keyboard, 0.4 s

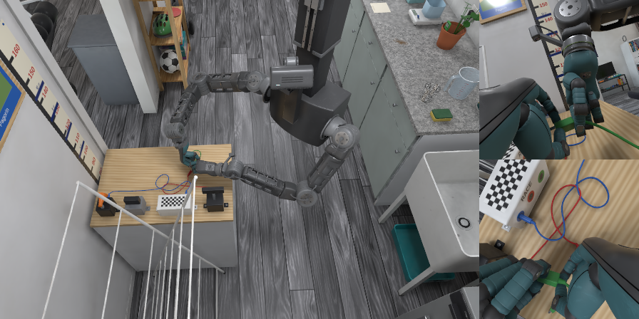R -237 1408 913, 81 56 -19, -58 81 -10, 0, tips 17 42 105, 19 52 106, 6 44 65, -10 42 59. L -253 1401 883, -61 74 28, 79 61 9, 2, tips 18 -35 106, 19 -57 108, 6 -45 63, -10 -44 56. Base. Camera 1524, -2 83 55, 100 2 0

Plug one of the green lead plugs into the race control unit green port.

R> a4 r3 w1 z20 thumb -1 -19 4 index -3 17 4 middle 0 -1 7 ring 0 -1 5 L> x2
